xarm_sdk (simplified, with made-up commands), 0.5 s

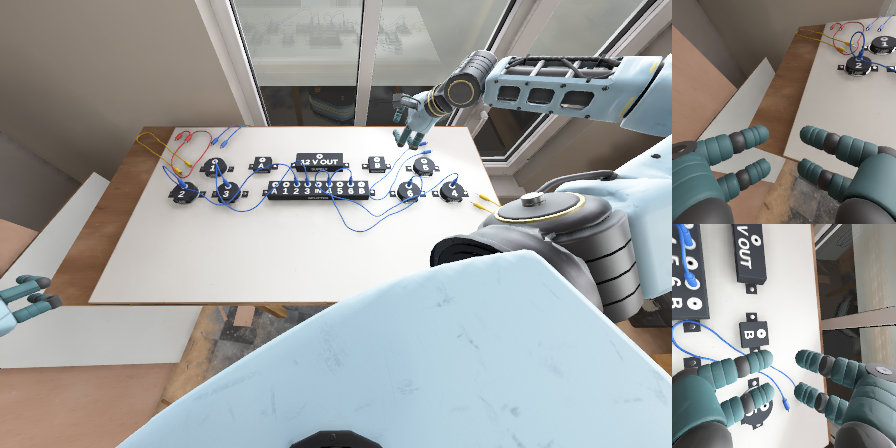R 465 -439 163, 55 4 -83, 72 -52 45, 18, tips 19 -17 109, 19 18 109, -19 17 109, -19 -17 109. L 460 394 182, 78 0 -62, -18 -95 -23, 26, tips 19 21 109, 19 -21 109, -19 -21 109, -19 21 109. Base. Head -30 61. Camera 108 -33 575, 41 -24 -88, -51 -86 0
right.set_servo_cartesian([464.9, -439.4, 163.2, 151.4, -18.1, 64.1])
right.set_gripper_position(137)
right.move_thumb(18.6, -16.7, 108.9)
right.move_index(18.6, 17.5, 109.1)
right.move_middle(-18.6, 17.3, 109.1)
right.move_ring(-18.6, -17.1, 108.9)
left.set_servo_cartesian([460.2, 393.8, 182.5, -159.4, -48.3, -26.6])
left.set_gripper_position(196)
left.move_thumb(18.5, 21.0, 109.1)
left.move_index(18.6, -21.0, 109.1)
left.move_middle(-18.6, -20.6, 108.8)
left.move_ring(-18.6, 20.8, 109.0)
base.move(0.0, 0.0, 0.0)
head.move(-30.4, 61.5)

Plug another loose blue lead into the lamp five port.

right.set_servo_cartesian([465.5, -505.8, 134.2, 177.1, -8.1, 72.3])
right.set_gripper_position(112)
right.move_thumb(18.6, -15.3, 108.9)
right.move_index(18.6, 15.9, 109.0)
right.move_middle(-18.6, 15.8, 109.1)
right.move_ring(-18.6, -15.6, 108.9)
left.set_servo_cartesian([460.4, 393.6, 182.5, -159.4, -48.3, -26.6])
left.set_gripper_position(194)
left.move_thumb(18.5, 20.7, 109.0)
left.move_index(18.6, -20.6, 109.0)
left.move_middle(-18.6, -20.6, 108.7)
left.move_ring(-18.6, 21.5, 108.9)
base.move(0.1, 0.1, 0.0)
head.move(-30.3, 61.5)
